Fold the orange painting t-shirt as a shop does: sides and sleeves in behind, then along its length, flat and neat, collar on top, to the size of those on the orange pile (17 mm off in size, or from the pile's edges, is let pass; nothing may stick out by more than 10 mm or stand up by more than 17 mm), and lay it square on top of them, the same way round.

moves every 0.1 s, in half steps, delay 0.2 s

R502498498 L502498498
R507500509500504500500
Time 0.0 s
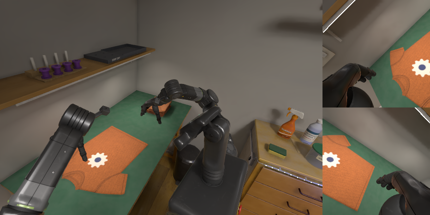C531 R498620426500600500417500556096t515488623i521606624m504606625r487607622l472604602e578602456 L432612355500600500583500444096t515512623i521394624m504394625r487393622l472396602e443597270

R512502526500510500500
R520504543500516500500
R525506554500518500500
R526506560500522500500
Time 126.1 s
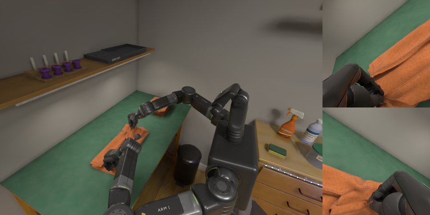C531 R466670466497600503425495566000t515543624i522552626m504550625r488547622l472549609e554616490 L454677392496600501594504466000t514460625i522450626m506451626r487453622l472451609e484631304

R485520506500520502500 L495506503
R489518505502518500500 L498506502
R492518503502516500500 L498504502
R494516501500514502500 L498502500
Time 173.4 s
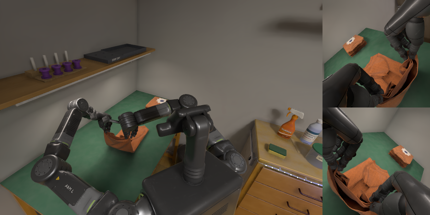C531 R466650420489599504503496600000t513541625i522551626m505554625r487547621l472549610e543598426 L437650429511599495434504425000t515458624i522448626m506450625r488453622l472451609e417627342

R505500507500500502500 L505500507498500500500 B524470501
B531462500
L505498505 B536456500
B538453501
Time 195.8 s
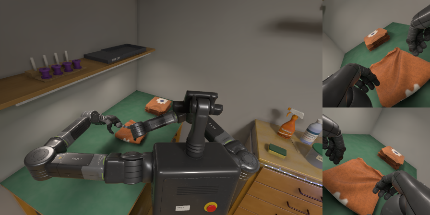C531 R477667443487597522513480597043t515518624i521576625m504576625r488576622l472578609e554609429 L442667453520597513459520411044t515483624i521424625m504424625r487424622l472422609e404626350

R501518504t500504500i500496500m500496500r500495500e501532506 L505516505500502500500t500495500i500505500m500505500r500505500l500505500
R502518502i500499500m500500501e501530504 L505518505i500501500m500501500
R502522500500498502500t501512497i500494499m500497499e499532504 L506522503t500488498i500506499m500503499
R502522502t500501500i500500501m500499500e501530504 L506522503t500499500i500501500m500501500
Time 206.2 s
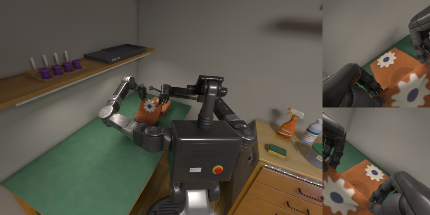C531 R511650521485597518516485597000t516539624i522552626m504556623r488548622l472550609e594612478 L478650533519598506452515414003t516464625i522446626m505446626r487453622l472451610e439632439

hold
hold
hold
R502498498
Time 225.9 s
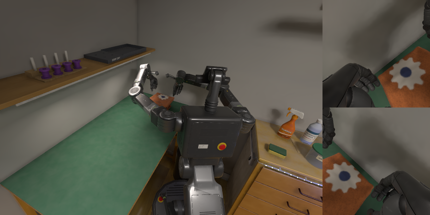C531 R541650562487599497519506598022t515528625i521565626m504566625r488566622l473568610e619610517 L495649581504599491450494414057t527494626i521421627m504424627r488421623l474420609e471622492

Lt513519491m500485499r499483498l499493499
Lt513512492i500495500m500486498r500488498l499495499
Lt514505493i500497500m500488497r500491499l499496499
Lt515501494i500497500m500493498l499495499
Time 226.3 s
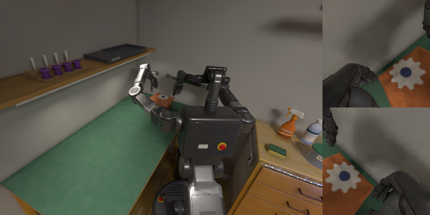C531 R541650562487599497519506598022t515528625i521565626m504566625r488566622l473568610e619610517 L495649581504599491450494414096t545524616i520407626m504401627r488398622l474406606e471622492

Lt514500494i500496500
Lt511499496i500496500m500499500l499495498
Lt510499495i500496499l499494497
Lt512498494i501494498
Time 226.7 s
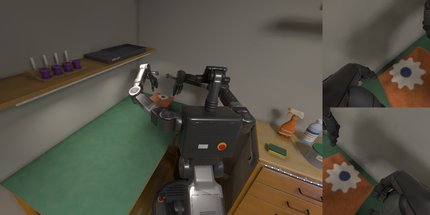C531 R541650562487599497519506598022t515528625i521565626m504566625r488566622l473568610e619610517 L495649581504599491450494414096t563524608i520402626m504394625r488393622l473400605e471622492

Rt515482500i500509500m500510500r500511500l500513500 Lt513498492i501494498
Rt513467500i499517502m500513502r501517503l502514499 Lt511498494i500498500
Rt513468499i499517501m500517503r501517502l503515498 Lt510498493
Rt513472495i500517500m500517502r500517500l501515497 Lt510498493i500499500
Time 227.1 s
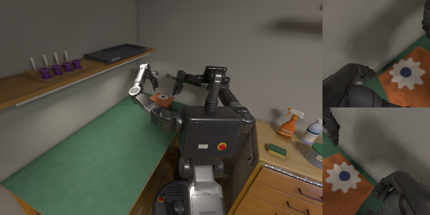C531 R541650562487599497519506598037t523519625i521570626m504571626r488572622l472575610e619610517 L495649581504599491450494414096t577522601i521396624m504394625r488393622l472395602e471622492

Rt514477491i500514499m500517501r500517499 Lt511499490
Rt515482490i500510499m500515499r499517498l499509498 Lt511498490
Rt516490491i500507499m500514498r500513498l499507498 Lt511497488
Rt514496493i500505499m500511497r500509499l499506498 Lt511496488
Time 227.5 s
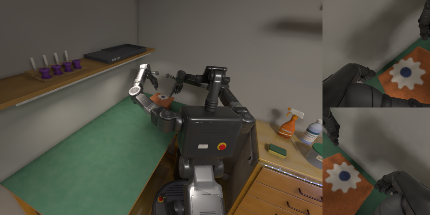C531 R541650562487599497519506598096t542479618i520593627m504595628r488598623l474594607e619610517 L495649581504599491450494414096t592517591i521395624m504394625r488393622l472395602e471622492

Rt514499495i500504500l499506497 Lt510496488
Rt511500496l499506497 Lt508496491
Rt510499495i500503500l499504498 Lt508495489
Rt514497490i500506498 Lt508495487
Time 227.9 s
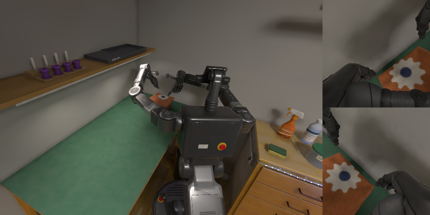C531 R541650562487599497519506598096t559479612i521599626m504606625r488607622l473601604e619610517 L495649581504599491450494414096t604513577i521395624m504394625r488393622l472395602e471622492

Rt515499490i501506498l500501500 Lt508495486
Rt512501493 Lt504497493i500499500
Rt510502494 Lt503486499i501493497m500497500
Rt511503492i500504499 Lt496451508i502480490m500484497r499493497l499499499
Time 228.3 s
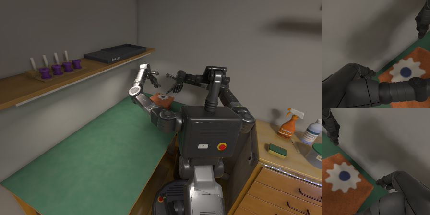C531 R541650562487599497519506598096t576477602i521602625m504606625r488607622l472604602e619610517 L495649581504599491450494414096t614505563i521395624m504394625r488393622l472395602e471622492

Rt513501488 Lt476419512i504470481m500468489r498484494l496496498
Rt512502488 Lt445411510i505468474m500468486r496471483l493488491
Rt510503491 Lt444438506i503481483m500472481r496470479l490481483
Rt508503492 Lt462470501m500486488r497480483l492487488
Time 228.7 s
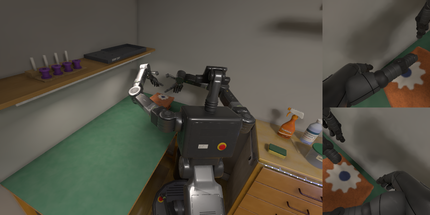C531 R541650562487599497519506598096t592482590i521606624m504606625r488607622l472603603e619610517 L495649581504599491450494414047t596427574i525367608m504363616r486375614l468392600e471622492

Rt508503491 Li501495494m501491491r498492492
Rt509504488 Lt493497499i501497496r499498497l498497497
Rt506503493 Li501497496m500498498
Rt507516497i501507497m500503500r500501499 Lt498499500r500497497
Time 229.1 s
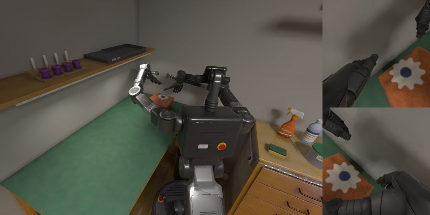C531 R541650562487599497519506598096t603487578i521606624m504606625r488607622l472603603e619610517 L495649581504599491450494414029t557397574i526359600m505347602r483358601l461380589e471622492

Rt503550502i502516492m500516497r499508497l499503498 Ll500498497
Rt485583501i504529481m500532489r498516494l496505497 Lr500497497
Rt454592501i504526480m500533485r496529484l492513491 Lr500498497
Rt447567498m500528481r496523485l489519483 Lt501500500
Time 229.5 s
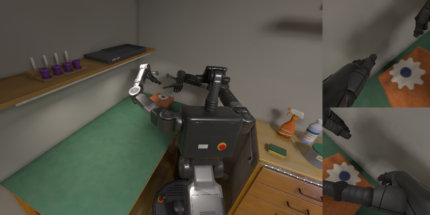C531 R541650562487599497519506598072t610536577i523623615m504624622r487615619l471604602e619610517 L495649581504599491450494414028t556396574i527359601m504347602r482355597l460377585e471622492

Rm500515488r497515488l492513488
Rt486510498i501506494m501509492r498509491 Lr500499498
Rt493504500r499507493l499502497 Lt499500500
Rl499502497 Lt497499500i499502502m500508508r500499499l501504505
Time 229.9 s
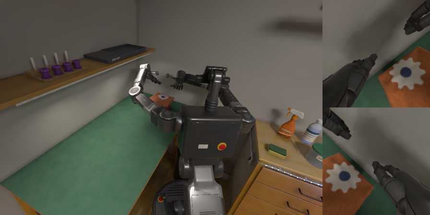C531 R541650562487599497519506598030t559601575i526640600m504652603r483640602l461621588e619610517 L495649581504599491450494414028t557396574i527359601m504347602r483356600l460377585e471622492

Li497513512m500514513r502507507l503503505
Rt498501499 Li496510510m499514512r503513512l505503505
Li497511508m500515511r503514512l504505505
Li498511507m500516510r502515511l503507507
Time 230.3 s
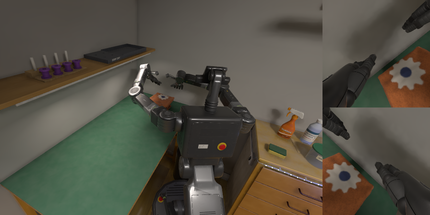C531 R541650562487599497519506598030t556603575i527643597m505654602r482645598l460623585e619610517 L495650581504599491450494414016t554396574i524370611m504359614r485364607l463380589e471622492

Li499512507m500517509r501513508
Li499513507m500512505r501510505l501505504
Li499510505m500508502r501506503l501508506
Lm500506501r501506502l501507505
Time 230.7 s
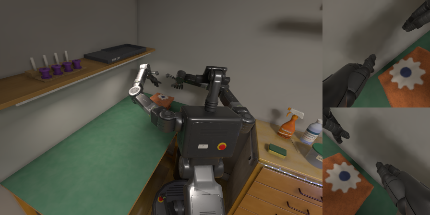C531 R541650562487599497519506598030t555604575i527643597m505654602r482645598l460623585e619610517 L495649581504599491450494414000t554395574i522388622m504379625r487381619l466387596e471622492

Lm500506501r500506502l501505504
Lm500506500l501504503
Lm500506500r500504501
Lm500505500r500504500
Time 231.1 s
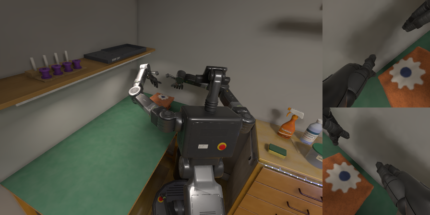C531 R541650562487599497519506598030t555604575i527643597m505654602r482645598l460623585e619610517 L495649581504599491450494414000t554395574i521396625m504387626r487388621l468395602e471622492

Lm500504500r500504500
Ri498492508m499491509r502488512l503495506
Ri497495506m499486513r503487512l504497505
Ri497495506m499486513r504486512l505497504
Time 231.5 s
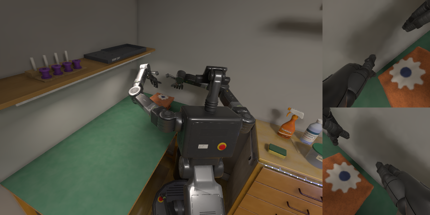C531 R541650562487599497519506598028t555604575i526642599m505652604r483642601l461622587e619610517 L495649581504599491450494414000t554395574i521396625m504393626r487393621l468397603e471622492

Ri498495505m500485511r503485510l504495505 Ll500501500
Ri499492507m500484510r502484509l503492507 Ll500501501
Ri499492507r501484508l502491507 Ll500502501
Ri499493505m500491504r501488505l501490507 Ll500501501
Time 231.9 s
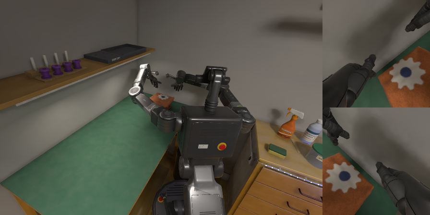C531 R541650562487599497519506598014t555604575i523633608m504631621r487621617l467613596e619610517 L495649581504599491450494414000t554395574i521396625m504393626r487393621l468397603e471622492

Ri499493505m500494502r500491503 Ll500499499
Ri499492505m500495501
Ri500494504m500495501
Ri500494504m500495501r500499500
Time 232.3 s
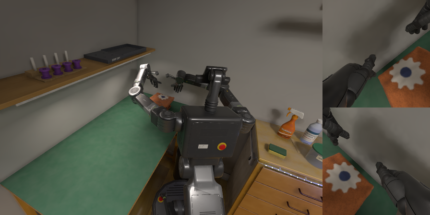C531 R541650562487599497519506598005t555604575i522625614m504622625r487608622l468602603e619610517 L495649581504599491450494414000t554395574i521396625m504393626r487393621l468398604e471622492

Ri500493504m500495500
Ri500493504m500495500
R502498500i499491504m500495500 L502498500
R501500508i499492504m500494500 L507500505
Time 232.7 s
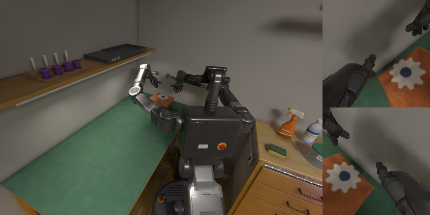C531 R541650562487599497519506598000t555604575i522616620m504614626r487607622l468602603e619610517 L495649581504599491450494414000t554395574i521396625m504393626r487393621l469400605e471622492

R500502516i499493503m500494500 L514502512500502500500
R499506524i500496502 L518504519500504500500
R498508526498502500500 L517508521498506500500
R498512528 L519512521498506500500
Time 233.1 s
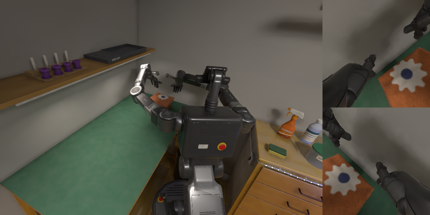C531 R540650565487599497519506598000t555604575i521607624m504607626r487607622l468602604e617611516 L497650583504599491448494414000t554395574i521396625m504393626r487393621l469400605e475622494

R500516526500502498500 L517514521500506500500
R503518523 L516518518500506498500
R503520519 L514520516500506498500
R506526515 L512526514
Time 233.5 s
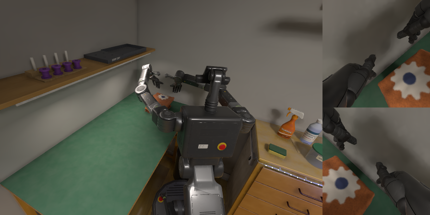C531 R540654571488599496520506598000t555604575i521606624m504607626r487607622l468600605e613613516 L500654588505599489445494417000t554395574i521396625m504393626r487393621l469400605e483621499

R507530511 L510530512
R507534507 L507534507
R505534505 L506534503
R504534501 L502534498
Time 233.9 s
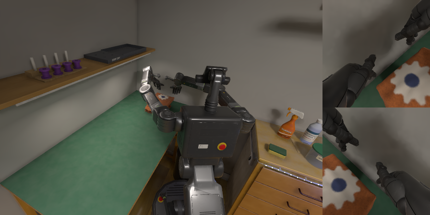C531 R541660574488599496520506598000t555604575i521606624m504607626r487607622l468600605e613616516 L502660591505599489443494418000t554395574i521396625m504393626r487393621l468400605e488623502

R502532498 L503532496
R502528498 L503528496
R502528498500500500500 L503524496
R504524499 L503522496
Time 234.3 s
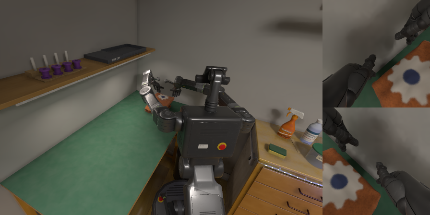C531 R541667575488599496520506598000t555604575i521606624m504607626r487607622l468600605e614620517 L502667592505599489443494418000t554395574i521396625m504393626r487393621l468400605e488627502

R502518498 L503520496
R503508496
R503502496
hold
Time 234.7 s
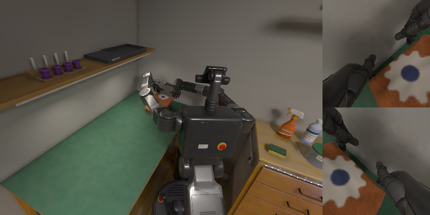C531 R541672575489599496520506598000t555604575i521606624m504607626r487607622l468600605e614622517 L502672592505599489443494418000t554395574i521396625m504393626r487393621l468399604e488629501

R502498498
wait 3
L503498494
hold
L503498494
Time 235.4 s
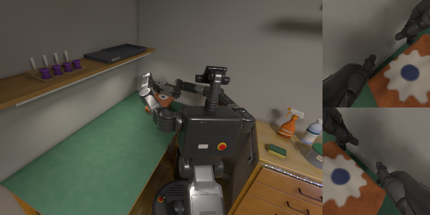C531 R541672575489599496520506598000t555604575i521606624m504607626r487607622l468601604e614622517 L502672592505599489443494418000t554395574i521396625m504393626r487393621l468399604e488629501

hold
hold
R502500498 L503500494
R501504496 L501504494
R501508494 L501506494
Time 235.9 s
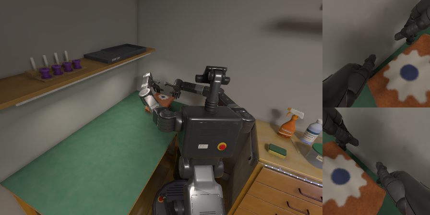C531 R541672575489599496520506598000t555604575i521606624m504607626r487607622l468601604e614622517 L502672591505599489443494418000t554395574i521396625m504393626r487393621l468399604e487629501

R501508494 L501506494
R503508496 L503506494
R503506496 L503506494
L503504494
